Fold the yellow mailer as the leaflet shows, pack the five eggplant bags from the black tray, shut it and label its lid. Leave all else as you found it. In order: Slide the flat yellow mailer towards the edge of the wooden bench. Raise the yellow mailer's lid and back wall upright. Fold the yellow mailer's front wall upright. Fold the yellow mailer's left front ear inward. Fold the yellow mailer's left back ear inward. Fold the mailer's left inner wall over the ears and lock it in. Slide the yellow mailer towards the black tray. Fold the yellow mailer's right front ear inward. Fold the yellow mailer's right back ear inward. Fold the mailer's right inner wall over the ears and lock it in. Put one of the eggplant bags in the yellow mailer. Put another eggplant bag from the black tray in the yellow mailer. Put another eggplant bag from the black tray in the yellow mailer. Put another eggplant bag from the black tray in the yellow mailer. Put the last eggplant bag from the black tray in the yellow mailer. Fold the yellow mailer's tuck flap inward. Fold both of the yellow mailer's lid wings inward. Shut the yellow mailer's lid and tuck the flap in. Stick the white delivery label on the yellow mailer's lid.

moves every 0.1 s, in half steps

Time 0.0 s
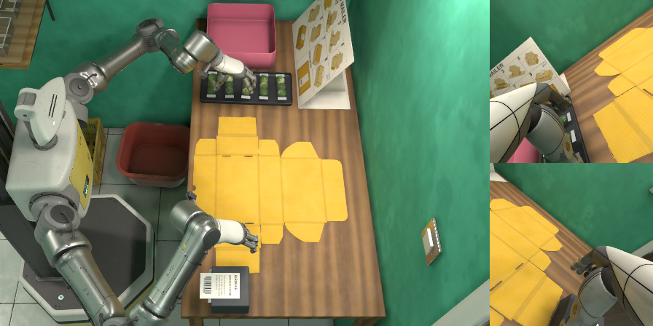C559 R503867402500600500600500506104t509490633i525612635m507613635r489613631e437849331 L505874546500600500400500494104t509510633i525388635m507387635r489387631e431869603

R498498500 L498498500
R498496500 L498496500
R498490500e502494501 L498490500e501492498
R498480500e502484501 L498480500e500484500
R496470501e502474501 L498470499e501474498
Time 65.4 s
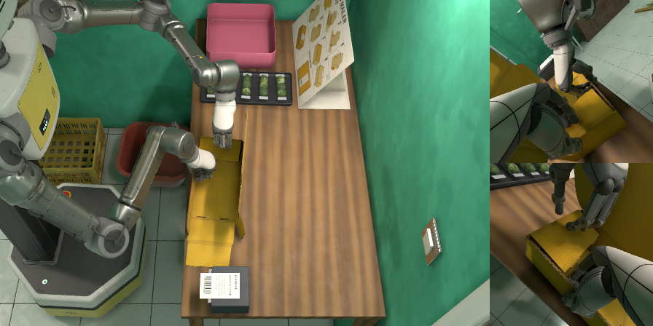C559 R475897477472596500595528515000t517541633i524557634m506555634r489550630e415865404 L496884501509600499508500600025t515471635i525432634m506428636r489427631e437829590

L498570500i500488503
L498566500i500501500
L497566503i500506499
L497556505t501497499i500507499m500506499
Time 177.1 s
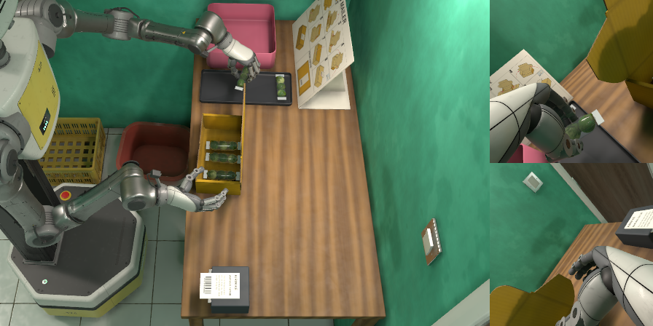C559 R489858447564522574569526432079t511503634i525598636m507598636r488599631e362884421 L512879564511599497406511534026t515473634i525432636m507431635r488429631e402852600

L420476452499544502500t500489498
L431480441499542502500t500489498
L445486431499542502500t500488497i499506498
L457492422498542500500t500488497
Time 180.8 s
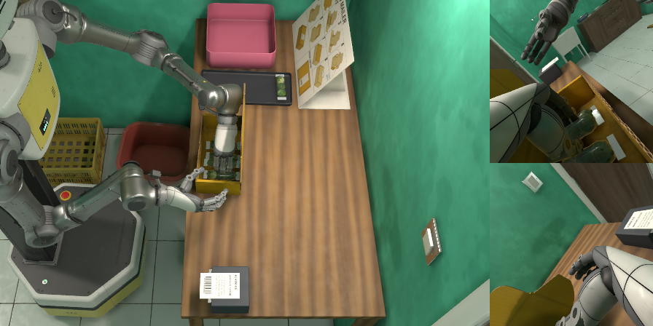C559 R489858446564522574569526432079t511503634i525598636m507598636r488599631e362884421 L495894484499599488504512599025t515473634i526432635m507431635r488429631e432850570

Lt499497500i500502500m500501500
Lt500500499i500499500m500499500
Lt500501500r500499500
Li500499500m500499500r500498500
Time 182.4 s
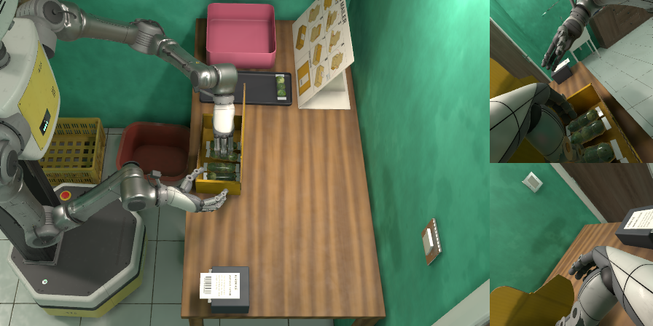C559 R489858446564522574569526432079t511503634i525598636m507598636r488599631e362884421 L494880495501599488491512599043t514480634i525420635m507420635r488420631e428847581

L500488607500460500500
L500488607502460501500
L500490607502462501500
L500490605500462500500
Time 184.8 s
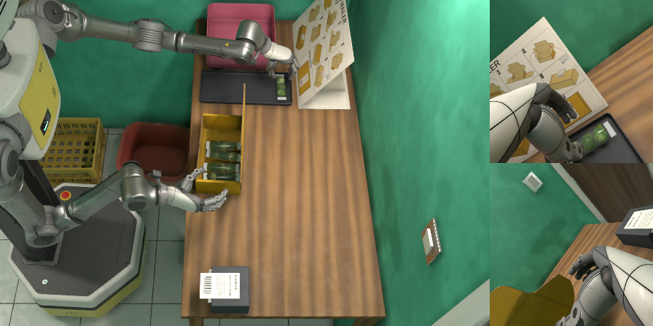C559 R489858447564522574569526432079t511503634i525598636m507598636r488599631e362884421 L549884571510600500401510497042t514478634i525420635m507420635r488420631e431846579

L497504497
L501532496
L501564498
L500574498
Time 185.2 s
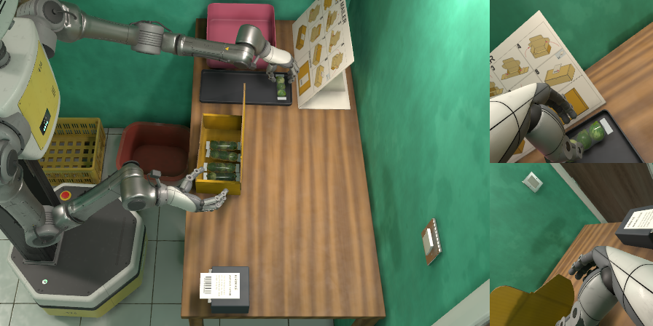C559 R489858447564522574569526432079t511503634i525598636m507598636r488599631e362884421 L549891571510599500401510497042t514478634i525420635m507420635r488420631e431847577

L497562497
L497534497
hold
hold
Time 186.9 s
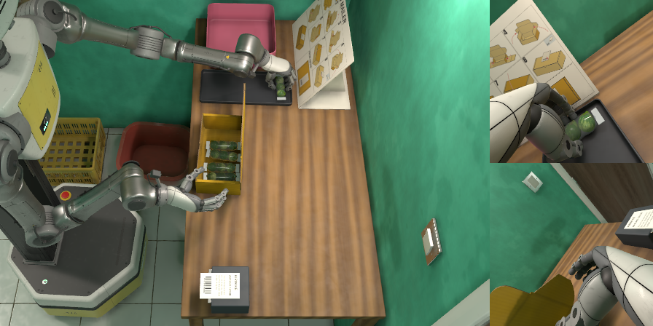C559 R489858447564522574569526432079t511503634i525598636m507598636r488599631e362884421 L549899571510599500401510497033t514475634i525425635m506426635r488425631e431849574

Lt500502500i500505500m500502500r500504500
Li500502500m500499500r500504500
L498498499t500496499m500501499r500505500
Lt501489498i500501499m500502499r500503500
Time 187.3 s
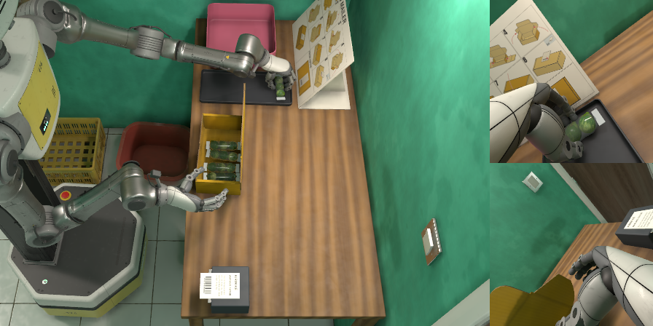C559 R489858447564522574569526432079t511503634i525598636m507598636r488599631e362884421 L549899571510599500401510497032t514476634i525428635m506427635r488429631e431849574

Lt501487498i499505499m500504499r500501500
L498478499t501489498r500502499
L497442497t500490498i499506498m500503499r500503499
L484422496500506500500t500490498i500507498m500504499
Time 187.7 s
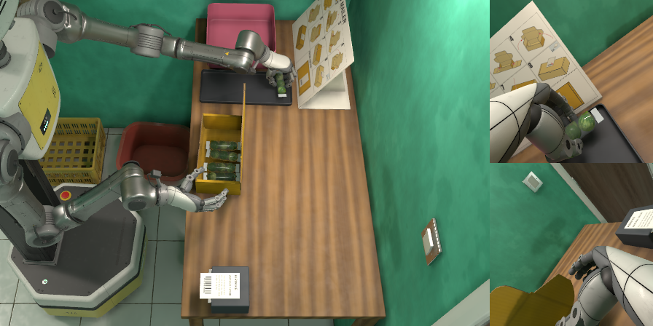C559 R489858447564522574569526432079t511503634i525598636m507598636r488599631e362884421 L549895571510599500401510497028t515473634i524428635m506428635r488429631e430849576

L465428492500514500500t500490498r500502500
L442446490500524502500t500490498i500505499
L422462485502532501500t500490498
L409474482502538501500t500490498r500502499
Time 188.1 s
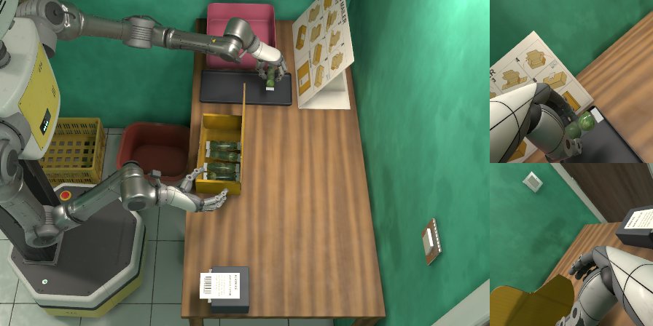C559 R489858447564522574569526432079t511503634i525598636m507598636r488599631e362884421 L536883568510599500402510515027t515472634i525429635m506430635r488430631e423849586

L404478479501540504500t500490498i499505499
L404478479499540504500t500490498
L404478479499540504500t500490498
L406478479501542504500t500490498
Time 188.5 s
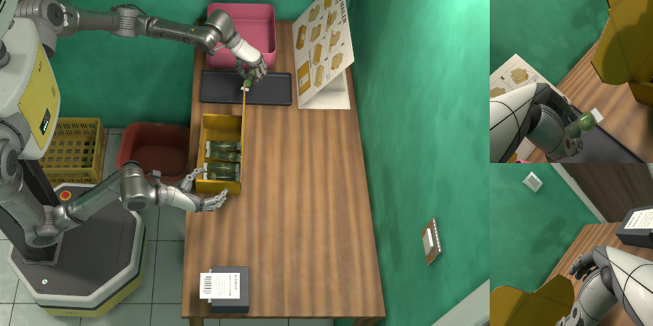C559 R489858447564522574569526432079t511503634i525598636m507598636r488599631e362884421 L517879564509600499410509542026t515472634i525429635m506430635r488430631e410849598

L411480473501542504500t499490498
L419484467501542504500t499490498
L429486458499540504500t499490498
L440488449501540504500t499490498
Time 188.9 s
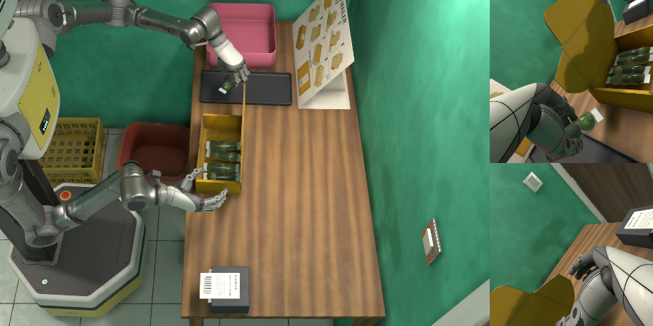C559 R489858447564522574569526432079t511503634i525598636m507598636r488599631e362884421 L502876556507600498425507566026t515472634i525429635m506430635r488430631e402845607

L450490441501540504500t499491498
L461494429500542502500t499491498
L472496421499542502500t499491498
L480500412501540504500t499490498
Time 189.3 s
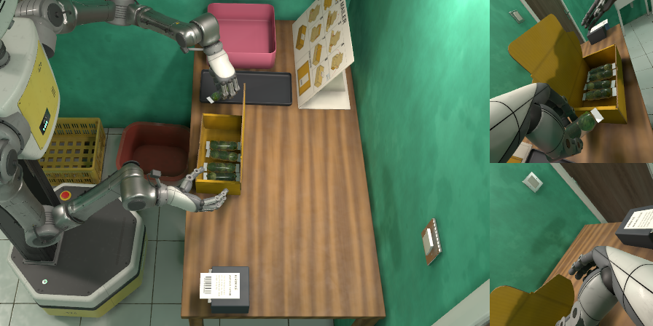C559 R489858447564522574569526432079t511503634i525598636m507598636r488599631e362884421 L495875544505600497444505583026t515472634i525429635m506430635r488430631e405843607

L487502406501540504500t499490498
L494504403500540502500t499490498
L496504402500540502500t498490498
L495504400500540502500t498490498
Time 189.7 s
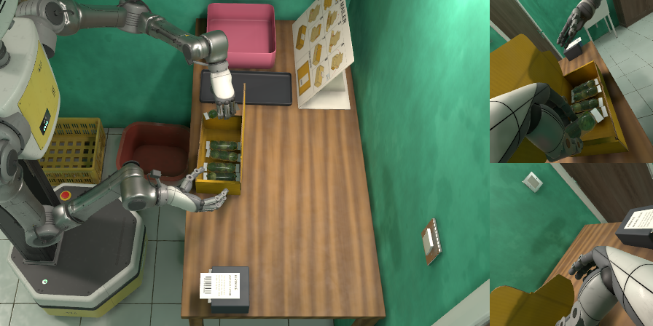C559 R489858447564522574569526432079t511503634i525598636m507598636r488599631e362884421 L494876522502600498473503596026t515472634i525429635m506430635r488430631e417843599

L495502400500538502500t498490498
L495502400500538502500t498490498
L495504400502540501500t498490498
L496502420500532500500t498490497r501501500
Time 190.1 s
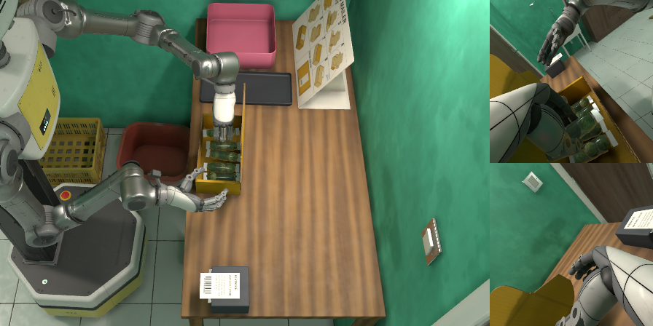C559 R489858447564522574569526432079t511503634i525598636m507598636r488599631e362884421 L494878502500600499501501600026t515472634i525429635m506430635r488430631e430842585

L498498459500516500500t498490497
Lt498490497
Lt498491498
Lt498491498
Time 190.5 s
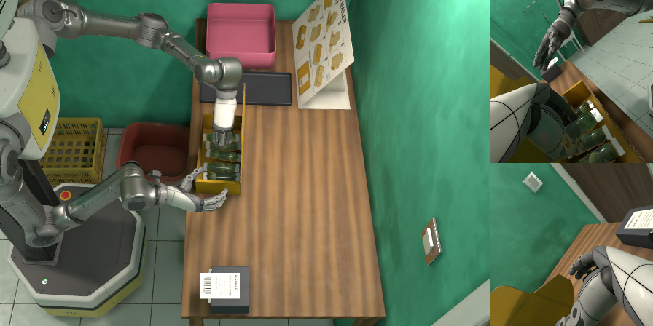C559 R489858447564522574569526432079t511503634i525598636m507598636r488599631e362884421 L494877500500600498504502600026t515471634i525429635m506430635r489430631e433841581

Lt497491498
Lt498489498i500506499m500504500
L500500498t498489498
Lt498489497m500504499
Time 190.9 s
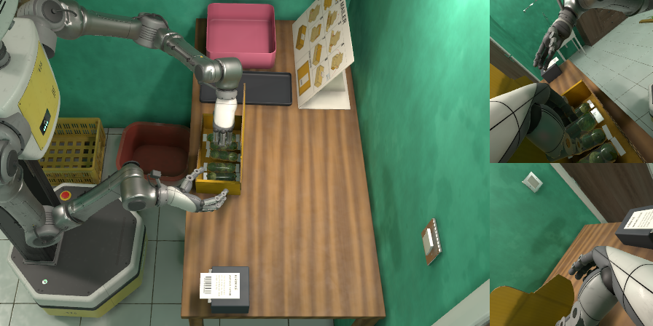C559 R489858446564522574569526432079t511503634i525598636m507598636r488599631e362884421 L494878499500600498504502600026t515472634i525430635m507430635r489430631e433841581

Lt498489497
Lt498489497
Lt498489497
L498504500t497489497
L502538500t497489497
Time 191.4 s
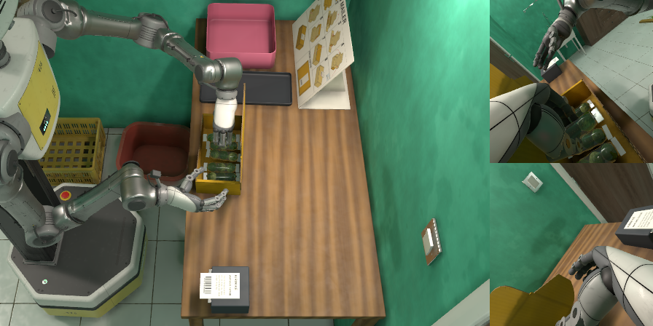C559 R489858446564522574569526432079t511503634i525598636m507598636r488599631e362884421 L494878499500600498504502600025t515472634i525430635m507430635r489430631e433842581

L505572497t497489497
L503580497t497489497
L500562498t497489497
L498534500t497489497
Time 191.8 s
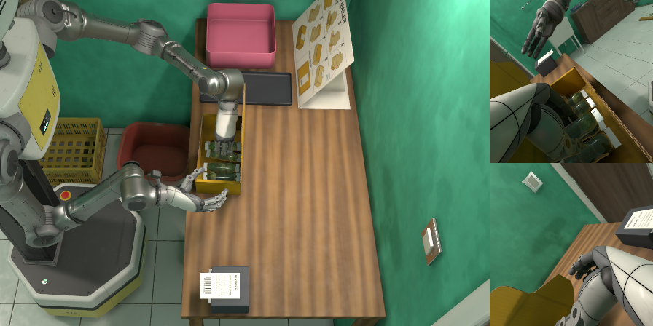C559 R489858446564522574569526432079t511503634i525598636m507598636r488599631e362884421 L496892499500600498504502600025t515472634i525430635m507431635r489430631e431846578

Lt497489497
Lt497489498
Lt497489498
L500498500t497489498
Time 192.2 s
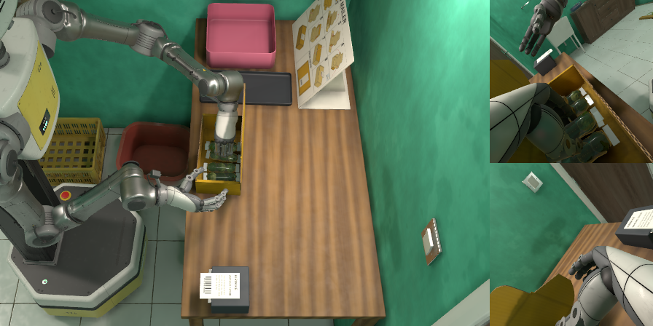C559 R489858446564522574569526432079t511503634i525598636m507598636r488599631e362884421 L495893499500600498504502600025t515472634i525430635m507431635r489431631e431847578

Lt497489497
Lt497489497r499501500
Lt497489497
L498498499t497489497
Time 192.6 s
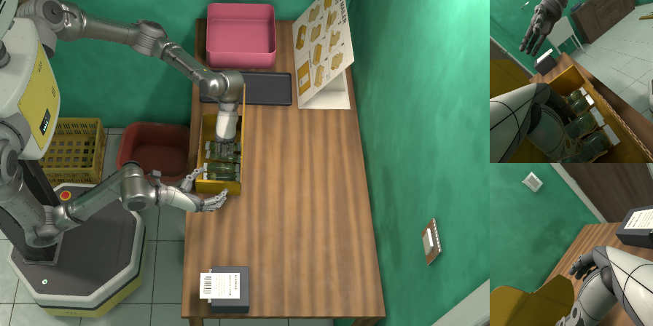C559 R489858446564522574569526432079t511503634i525598636m507598636r488599631e362884421 L496893499500600498504502600025t515472634i525430635m507430635r488431631e431847578

Lt497489497
Lt497489497
Lt497489497
Lt497489498i499504499
Lt499495499i500502499m500501499
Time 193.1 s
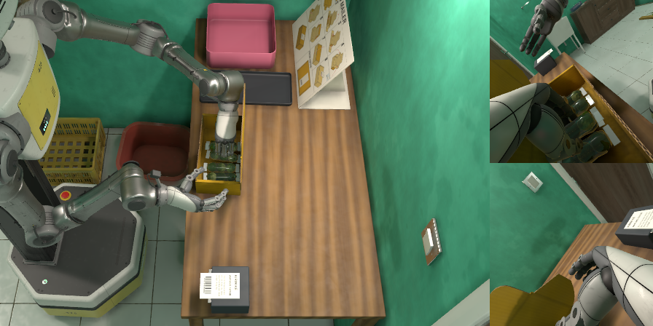C559 R489858446564522574569526432079t511503634i525598636m507598636r488599631e362884421 L496893499500600498504502600025t515472634i525430635m507430635r488431631e431847578

Lt500501500i501500500m500499500r500499500
Li500499500
Lm500499500
Lt500500499i499499500m500499500r500499500
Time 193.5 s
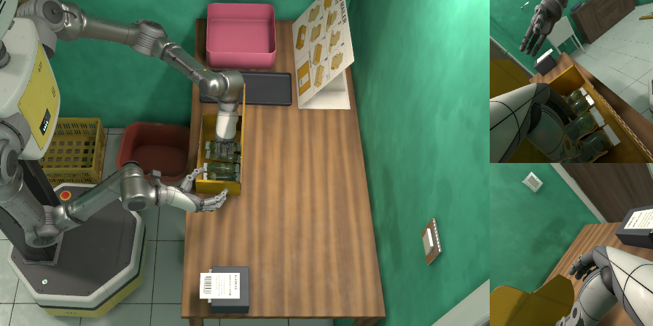C559 R489858446564522574569526432079t511503634i525598636m507598636r488599631e362884421 L496893499500600498504502600029t515474634i525429635m507429635r488430631e431847578

Lt500501500i500498500m500498500r500498500
Lt499504500i500494500m500494500r500494500
Lt499506500i500492500m500491500r500491500
Lt499507500i500494500m500494500
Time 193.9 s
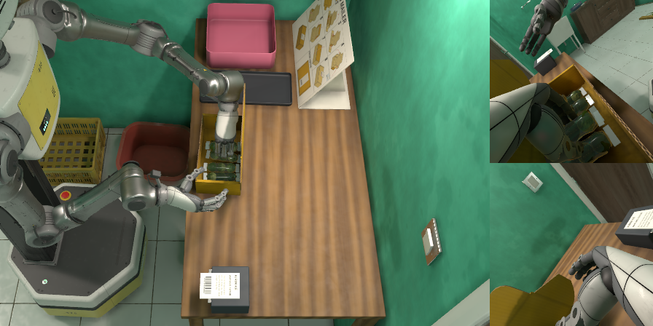C559 R489858446564522574569526432079t511503634i525598636m507598636r488599631e362884421 L496893499500600498504502600038t514477634i525423635m507423635r488424631e431847578

hold
R496480516500502498500e511500495 L496476499t500501500
R489452540499504496500e525498485 L492444500t500499500
R486432559499506496500e542496477 L489424515496496499500t500497500
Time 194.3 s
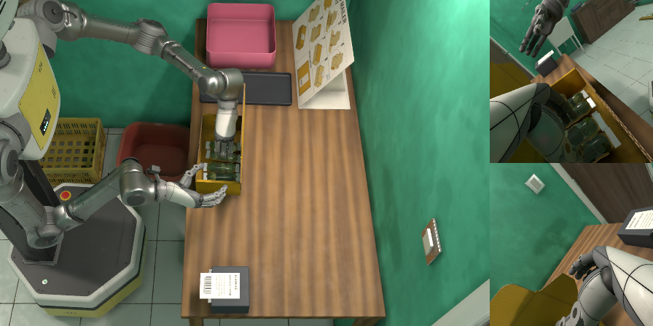C559 R488854450565522573568525431079t511503634i525598636m507598636r488599631e364884420 L495888499500600498504502600045t513481634i525420635m507420635r488420631e432845579

R485424564499506494500e557494473 L488428540489490499500
R486424566497504495500e571490470 L484442568483486498500t500498500
R486426566497504495500e583486469 L484454591477482498500
R486426566499504494500e596478471 L484460599475480498500
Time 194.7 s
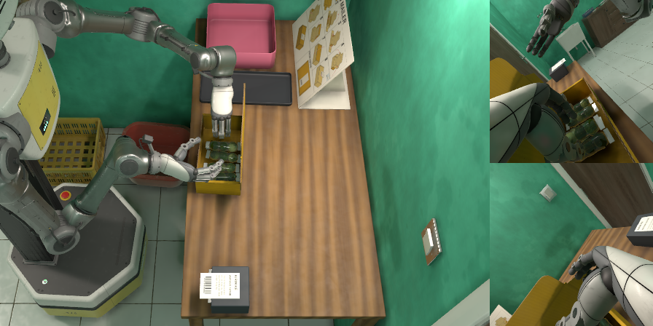C559 R486841461569521570566522428079t511503634i525598636m507598636r488599631e377882415 L493877508502599490497510599042t514479634i525420635m507420635r488420631e423843592

R485426564499504494500e606470477 L482462601475480498500
R485426564499504496500e616460485 L482462601475480498500
R485426562499504496500e624450493 L482462601475478498500
R485426562497504495500e611450521 L482464601475478498500
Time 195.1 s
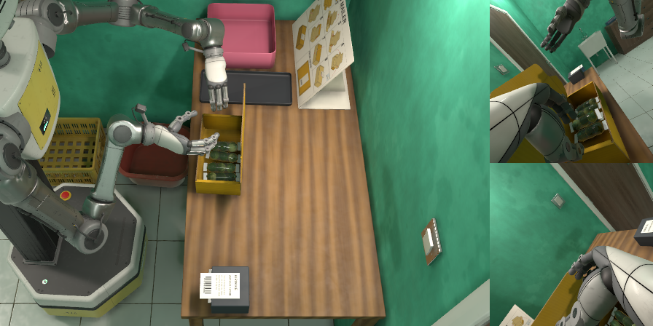C559 R483824476573519566563519425079t511503634i525598636m507598636r488599631e400875413 L489868531508595471482530594042t514479634i525420635m507420635r488420631e406843607

R487426561497504495500e587458556 L482462600475480498500
R490442548e552470559 L484470576481484499500
R493470522e522486531 L491486537
R496492501500500500500e506496507
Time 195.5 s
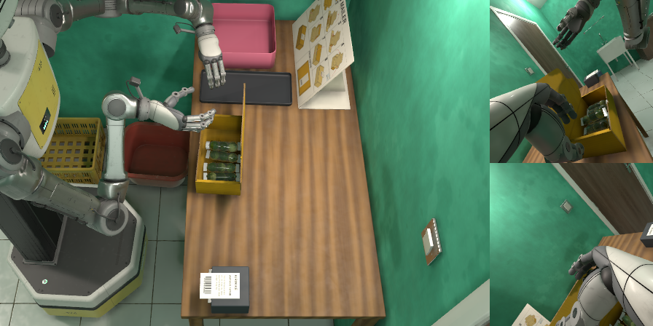C559 R480813486575518564562516423079t511503634i525598636m507598636r488599631e411869423 L486862546513591460472542586042t514479634i525420635m507420635r488420631e393841613

L500500494500500500500
R499500496 L499498496
hold
hold
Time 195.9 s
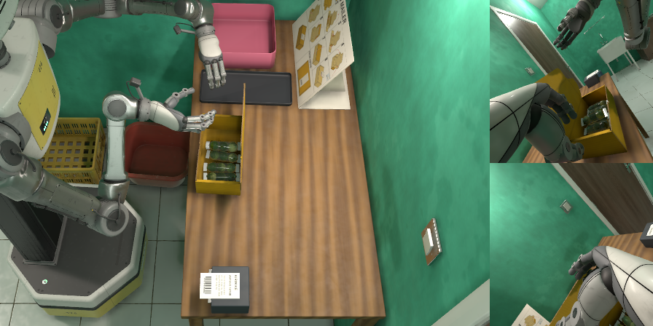C559 R481814486575518564562516423079t511503634i525598636m507598636r488599631e412869423 L486862545513591460472542586042t514479634i525420635m507420635r488420631e393842613

L496498501
R497498497
R497498497
hold
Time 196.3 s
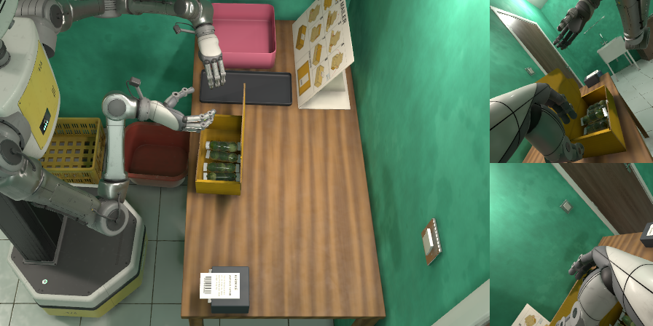C559 R481813486575518564562516423079t511503634i525598636m507598636r488599631e412869423 L486863546513591460472542586042t514479634i525420635m507420635r488420631e393842613

L496498499
hold
R504500501 L498498500499498502500t500501500i500498500m500498500r500498500
R529504509 L505498503490490509500
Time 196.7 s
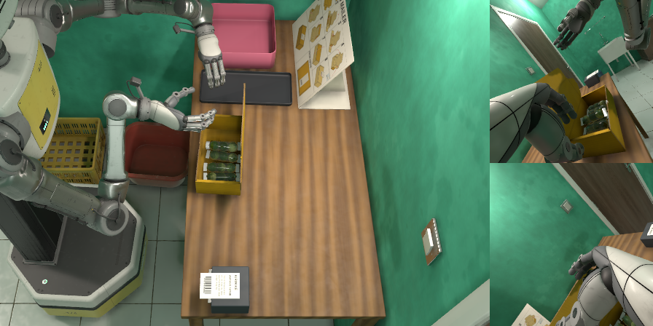C559 R482814486575518564562516423079t511503634i525598636m507598636r488599631e412869423 L486863546513590459471543585043t514479634i525420635m507420635r488419631e393842613

R558508516e521486503 L510498506481482515500
R571510519e528482503 L513500509478476518500
R573510521e530480505 L513500509478474520500
R571510519e529480507 L510500508476474520500
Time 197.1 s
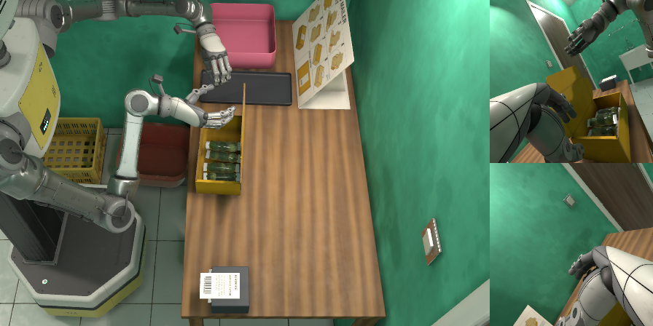C559 R496816491575518564562516423079t511503634i525598636m507598636r488599631e416866424 L489863548509584447451550571045t514480634i525419635m507419635r488418631e391845612

R568510518500502498500e527478510 L508500508476476520500
R555514515e520484507 L508500508478476518500
R538520511e509492504 L510500508478476518500
R516524504e498502499 L510500508478476518500
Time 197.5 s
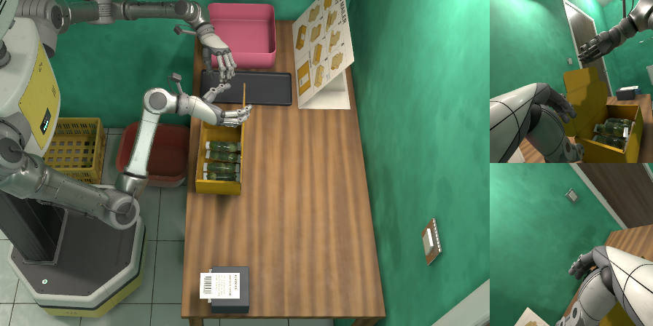C559 R507820495575518563561516423079t511503634i525598636m507598636r488599631e420863425 L491863549508575435433553552045t514480634i525419635m507419635r488418631e387848611

R498526500e491508496 L508500508476476520500
R487524499e486512495 L508502508476474520500
R481520499e485510498 L508502506478474520500
R477512500e485510500 L508500506478476518500
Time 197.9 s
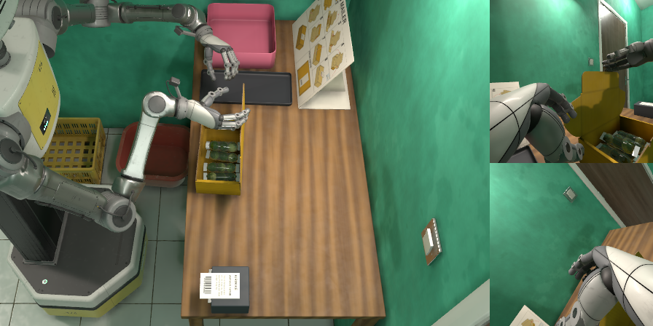C559 R505824495575518563561515423079t511503634i525598636m507598636r490599631e417865424 L494863551511565425418549531045t514480634i525418635m507419635r488418631e383850610

R471506499e485510500 L508500506478476518500
R469506500r499501500e486510502 L510502508476476520500
R467508500502500500500e482512501 L510502508478476520500
R465512501501500498500r498502500e479514497 L510502506478474518500
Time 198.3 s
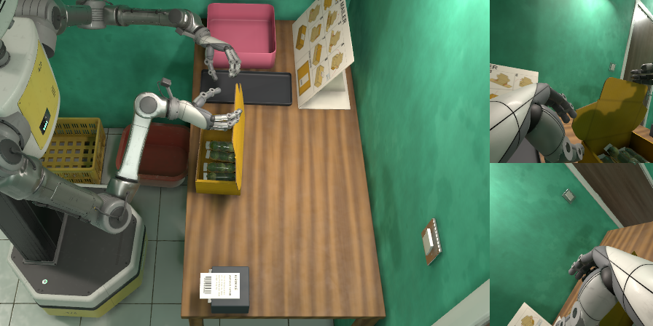C559 R498825495576517563561515422079t511503634i525598636m507598636r491598631e414867424 L496863553516553417409540508045t514480634i525418635m507419635r488418631e379852609

R463518501501500496500r497502500e474516494 L508500506478474518500
R461524500501500496500e468520489 L508500506478476520500
R461532500503500495500e466522486 L510502506478476520500
R461542502502500493500r496503500 L512504505478476520500
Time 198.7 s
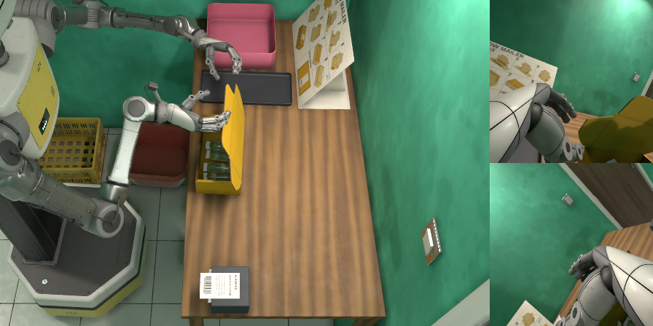C559 R490829496577514563562511422079t511503634i525598636m507598635r494597631e408871422 L498863554525542413405527486045t514480634i525418635m507419635r488418631e376852610

R465550501502498493500 L514502505478476518500
R473558501502498491500r493505500 L515500502478478518500
R481562499504498491500r492505500e461518469 L517502502478478518500
R485562500506498490500r492505500e467512469 L521502501480480519500
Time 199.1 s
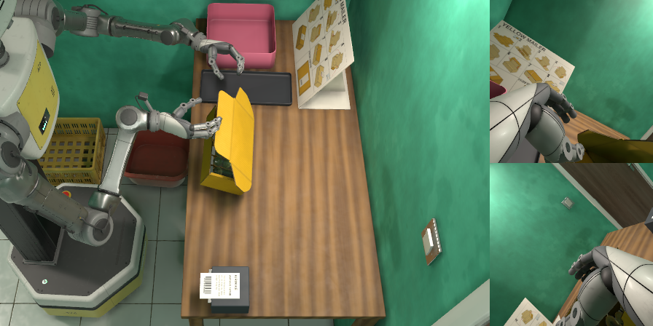C559 R484839496577509563562506422080t511503634i525598636m507599636r491598631e400875417 L502863555534531411406511468045t514480634i525418635m507419635r488418631e374857605

R489562497504498491500r492505500e472510470 L527500499482484517500
R495560497501498489500r492504500e479508474 L547498490486496512500
R501558498502498491500e486504479 L560498485492506508500
R504540499 L547496488
